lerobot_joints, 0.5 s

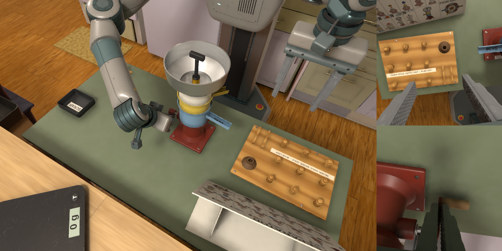R joints 83 10 -101 63 -59 100 -127, 550 -33 35, -64 0 -77, 0 -100 0, 6. L joints 123 56 -103 114 112 -95 58, 512 311 301, 0 0 -100, 2 -100 0, 80. Torso joints 537. Base. Camera 970 275 716, -51 -28 -82, -50 87 2
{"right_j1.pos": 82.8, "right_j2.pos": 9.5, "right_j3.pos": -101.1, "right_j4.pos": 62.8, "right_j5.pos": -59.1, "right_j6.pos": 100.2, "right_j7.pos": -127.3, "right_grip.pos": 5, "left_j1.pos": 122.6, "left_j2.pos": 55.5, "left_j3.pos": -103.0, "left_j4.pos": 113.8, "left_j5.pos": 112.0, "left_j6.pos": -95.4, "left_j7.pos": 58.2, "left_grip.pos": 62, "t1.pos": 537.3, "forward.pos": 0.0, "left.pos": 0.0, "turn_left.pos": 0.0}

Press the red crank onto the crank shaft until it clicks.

{"right_j1.pos": 82.6, "right_j2.pos": 7.9, "right_j3.pos": -100.8, "right_j4.pos": 61.3, "right_j5.pos": -59.0, "right_j6.pos": 100.2, "right_j7.pos": -126.9, "right_grip.pos": 0, "left_j1.pos": 122.5, "left_j2.pos": 55.6, "left_j3.pos": -103.0, "left_j4.pos": 113.8, "left_j5.pos": 112.0, "left_j6.pos": -95.4, "left_j7.pos": 58.1, "left_grip.pos": 62, "t1.pos": 537.3, "forward.pos": 0.0, "left.pos": 0.1, "turn_left.pos": 0.0}
